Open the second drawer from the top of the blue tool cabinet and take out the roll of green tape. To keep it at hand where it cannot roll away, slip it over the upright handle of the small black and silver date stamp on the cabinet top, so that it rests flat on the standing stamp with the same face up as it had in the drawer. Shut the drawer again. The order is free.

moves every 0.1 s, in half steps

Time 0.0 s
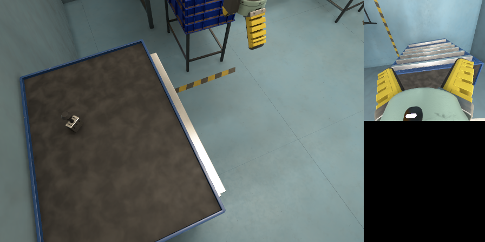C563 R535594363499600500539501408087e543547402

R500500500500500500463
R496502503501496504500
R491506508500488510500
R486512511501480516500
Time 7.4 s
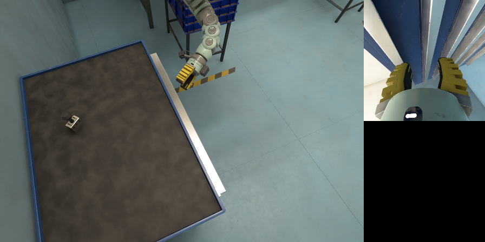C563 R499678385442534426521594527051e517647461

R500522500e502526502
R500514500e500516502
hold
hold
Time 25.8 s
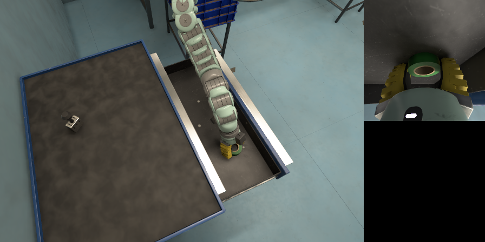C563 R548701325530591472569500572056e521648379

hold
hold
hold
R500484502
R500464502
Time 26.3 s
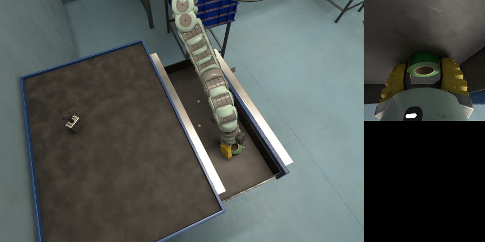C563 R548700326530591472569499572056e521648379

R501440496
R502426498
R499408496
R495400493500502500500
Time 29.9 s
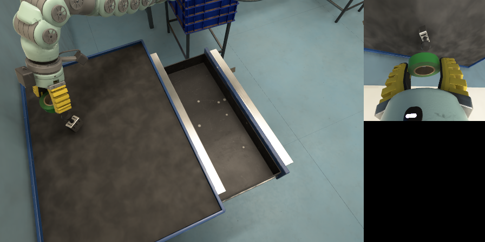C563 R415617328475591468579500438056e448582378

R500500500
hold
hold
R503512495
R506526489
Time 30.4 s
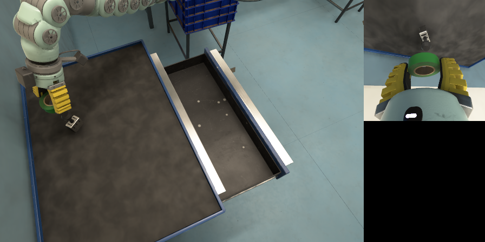C563 R415617328475591468579500439056e448583378

R506538489
R505540491
R501538496
R500534498
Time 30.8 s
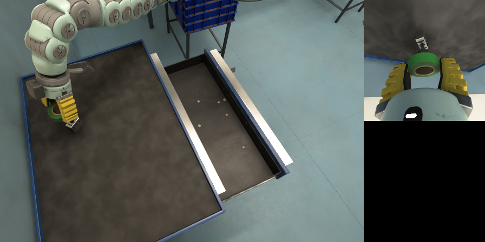C563 R416626325475591468579500439056e449589376

R500534500
R500530500
R500528500
R500528500
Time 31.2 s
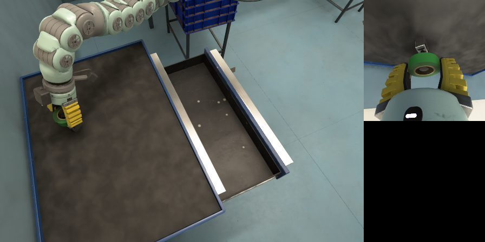C563 R416633325475591468579500439056e449596376

R500530500
R500526500
R500520500
R500516500
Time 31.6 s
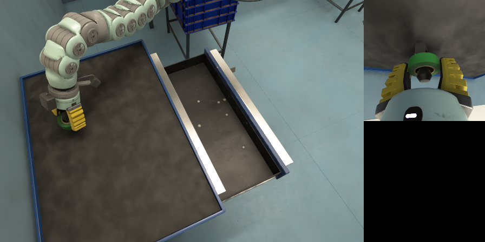C563 R416639325475591468579500439056e450601376

hold
hold
hold
R500500500500500500523
hold
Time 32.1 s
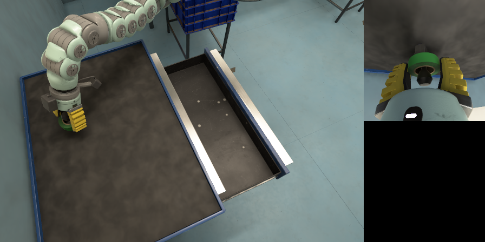C563 R416640325475591468579500439056e450601376

hold
hold
hold
hold
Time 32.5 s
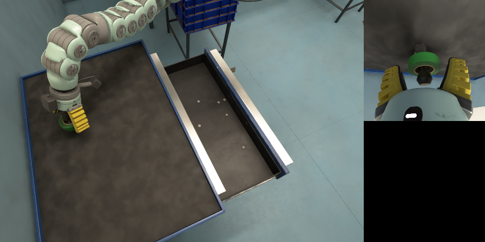C563 R416640325475591468579500439079e450601376

hold
hold
R500492500
R500474502
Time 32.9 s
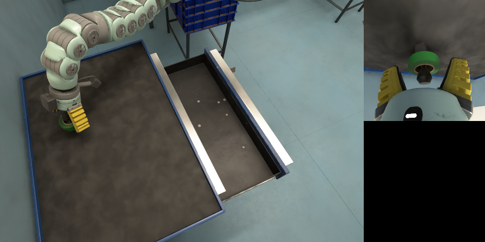C563 R416639325475591468579500439079e450601376

R500452500
R498436500
R517432495502502500500
R550442486506504497500
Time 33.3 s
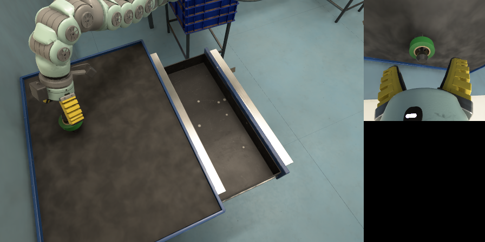C563 R419626325475592469578500438079e450591376

R582464478507508495500
R598490478510510496500
R604508481512510496500
R609518484512510496500e561498480
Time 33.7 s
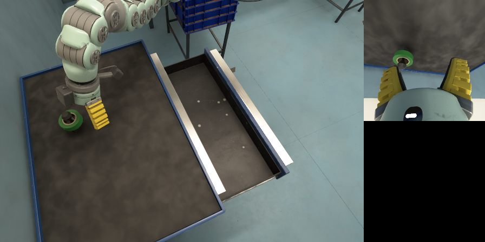C563 R440623320476594476574502433079e461587370

R608522488510512496500e557492486
R607524494508512497500
R607524494506510499500
R606532501508510499500e561514490
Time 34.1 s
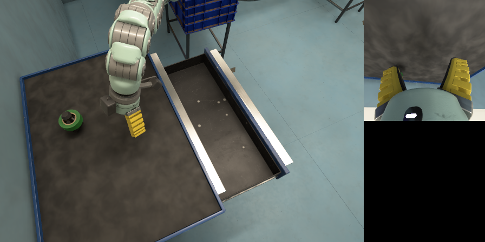C563 R463629319475595483568505427079e475589367

R606528503506508497500
R602526505504508497500
R603528509504510497500
R604530513504510499500
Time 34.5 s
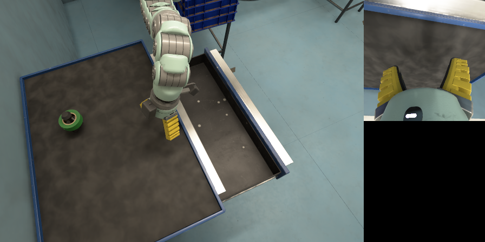C563 R485635320476596488563506422079e489592365

R604528515504508499500e557498501
R603528519504508499500
R599528524502510500500
R604528525502508498500
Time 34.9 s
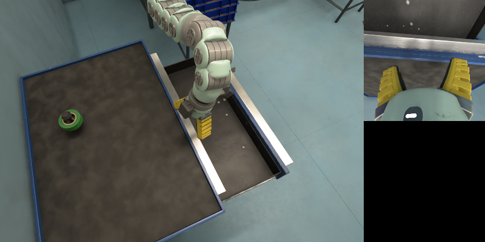C563 R508641324475597491557507419079e503593366

R600528528502508498500
R596528531500508498500
R597530534500508498500
R597530536500508498500
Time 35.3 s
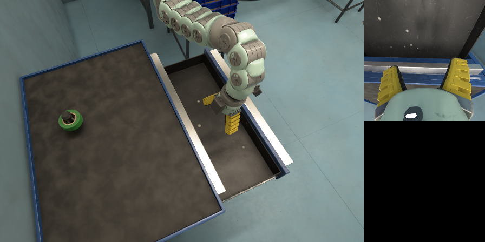C563 R529647331476597493552507415079e517597368

R596530539500508498500
R594532543500508498500
R593532545500508498500
R591532546498508498500
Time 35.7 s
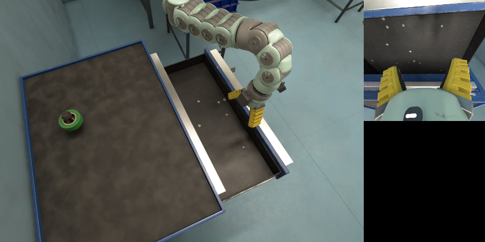C563 R550654340477597494547506412079e532602372

R589534546497508496500
R589536550497508496500
R587538550497508496500e562476520
R586542551495506497500e564468520
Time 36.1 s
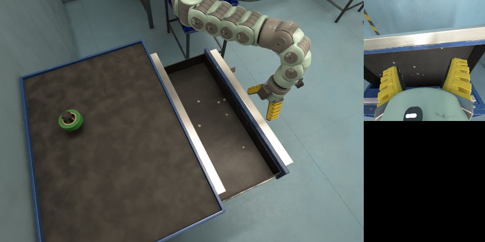C563 R568663350478597494543504410079e545604376

R580550552495510495500e565492528
R576560554497508494500e562526532
R551568538497506494500
R525574518
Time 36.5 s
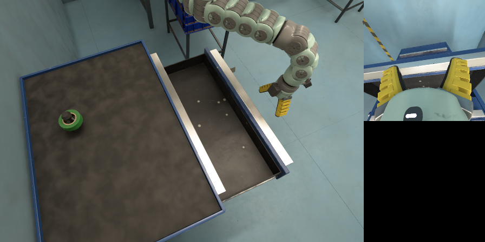C563 R582677360480598493537501407079e559608382

R507570503
R498556498
R495536495
R497516494
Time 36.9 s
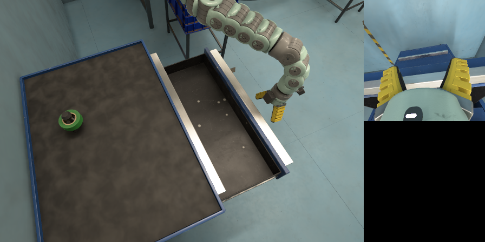C563 R581687360481598492538500407079e560617384

hold
hold
hold
R485500492500500502500
R469500485499500504500
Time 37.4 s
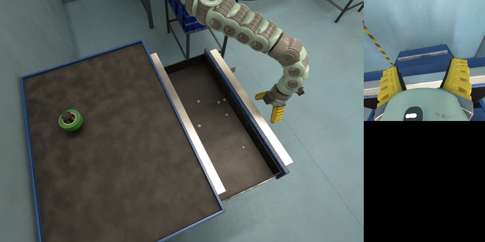C563 R581687360480598492538500407079e560617383

R456500481497500505500
R450502478497502507500
R432502471494502513500
R413502464493504519500
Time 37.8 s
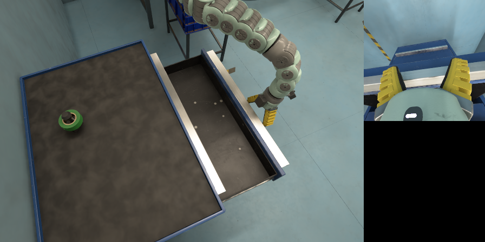C563 R571688356476596489539500408079e555613380

R404502459491504522500
R402502460490504524500
R402504460490502526500
R402502460490502526500
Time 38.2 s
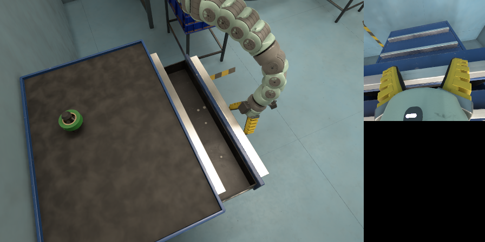C563 R551688347460590483539500408079e551612376

R402502462488504526500
R402502462489504528500
R402504462487502531500
R402504462487502531500
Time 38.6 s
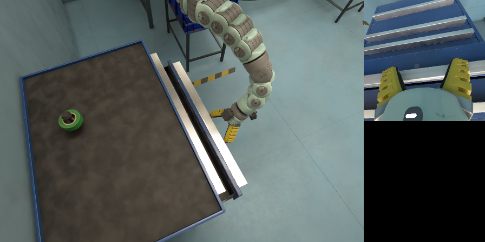C563 R532689339442578476538500408080e545616372

R411504466488502526500
R422502470491502520500e473524482
R437500476496502511500e477508482
R450500480
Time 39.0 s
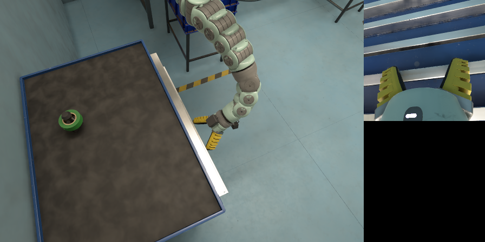C563 R516690333432568472538500408080e539621369

R463498484
R472500489498502500500
R483500493
R480500491
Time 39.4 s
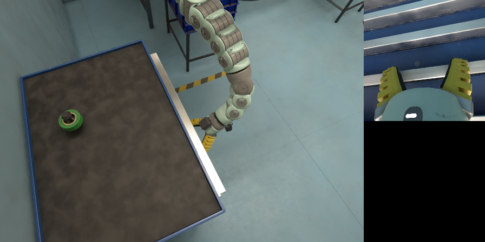C563 R511690331432567471538500408079e536620367

hold
hold
R506490501500506502507
R530482511
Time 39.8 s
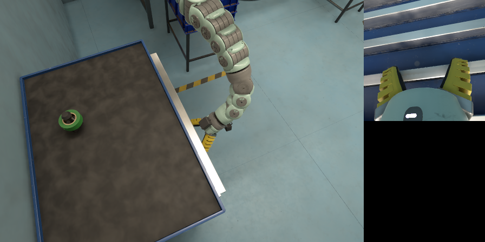C563 R511689331431567471539500408079e537620368

R559478523
R574480530
R563482526
R544486519502500500500
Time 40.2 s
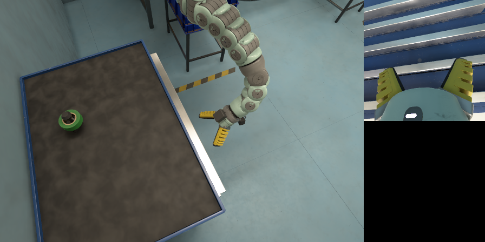C563 R524684336431567472537500407087e545617372

R524494510e521492507
Re510496500
hold
hold
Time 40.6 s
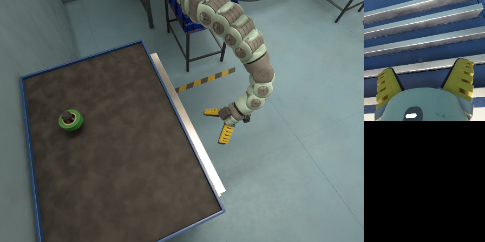C563 R527684338431567472538500407087e547616373

hold
hold
hold
hold
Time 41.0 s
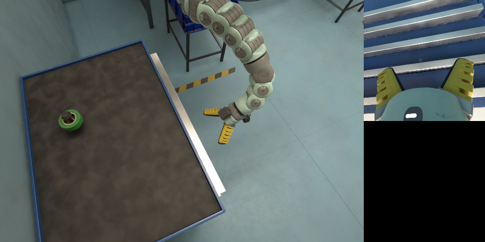C563 R527684338431567472538500407087e547616373

hold
hold
hold
hold
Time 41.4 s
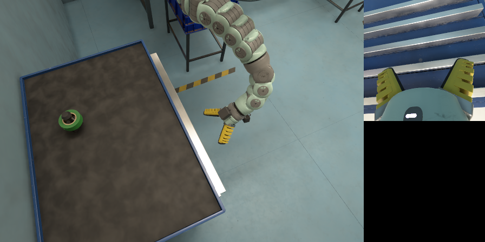C563 R527684337431567472538500407087e547616373

done
